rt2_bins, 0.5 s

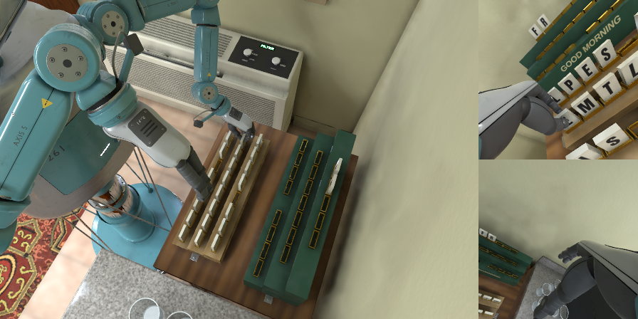R 466 38 636, 0 0 -100, 100 0 0, 96, tips 15 -12 123, 21 106 124, 4 106 125. L 321 403 80, 12 4 -99, -94 -32 -12, 0, tips 15 -36 124, 16 -56 126, 7 -44 74. Base. Camera 699 -92 1148, -28 35 -89, 80 60 -2

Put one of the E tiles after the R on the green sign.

0 128 128 128 128 128 128 0 128 128 128 128 128 128 128 128 128 130 128 150 128 128 128 255 128 123 126 129 133 126 128 128 124 128 128 128
